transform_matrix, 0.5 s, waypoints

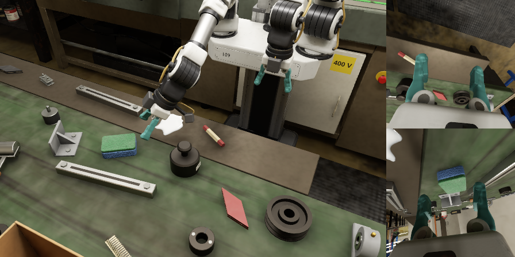R 628 -157 81, 35 -47 -81, 81 59 0, 72. L 384 121 159, 0 0 -100, 0 100 0, 72. Camera 1139 263 630, -67 -35 -65, -46 89 0
right matrix: -0.477 0.807 0.348 0.628 0.655 0.591 -0.472 -0.157 -0.587 0.003 -0.810 0.081; gripper: 0.072
left matrix: -1.000 0.001 -0.002 0.384 0.001 1.000 0.000 0.121 0.002 0.000 -1.000 0.159; gripper: 0.072

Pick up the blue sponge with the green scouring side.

right matrix: -0.477 0.807 0.348 0.658 0.655 0.591 -0.472 -0.194 -0.586 0.003 -0.810 0.035
left matrix: -1.000 0.001 -0.001 0.384 0.001 1.000 0.000 0.120 0.001 0.000 -1.000 0.159
